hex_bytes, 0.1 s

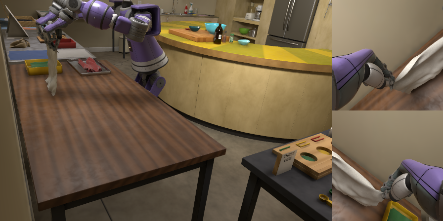R -626 289 1461, 0 100 0, -82 0 -58, 0, tips 14 36 126, 24 47 125, 7 50 126, -10 43 55. L -505 287 1257, 0 100 0, 94 0 35, 0, tips 16 -42 125, 25 -48 125, 6 -48 125, -10 -44 55. Base. Camera 1409, 3 41 91, 100 -8 0

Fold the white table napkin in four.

80578185E800800800FFF80080080080080080080080080080080080081987C862800800800FFF800800800800800800800800800800800800800800800
